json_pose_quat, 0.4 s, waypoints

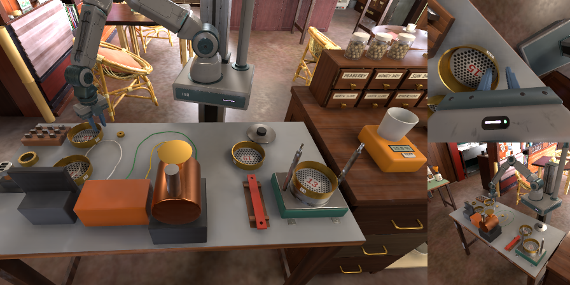R 407 -371 29, 0 0 -100, -90 44 0, 30. Base. Camera 1046 225 659, -71 -12 -69, -20 98 3
{"arm": {"position": [0.407, -0.371, 0.029], "rotation": [0.001, 0.531, -0.847, -0.001], "gripper": 0.030}, "base": [0.000, 0.000, 0.000]}

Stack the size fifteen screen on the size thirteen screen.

{"arm": {"position": [0.406, -0.371, 0.029], "rotation": [0.002, 0.527, -0.850, -0.001], "gripper": 0.000}}
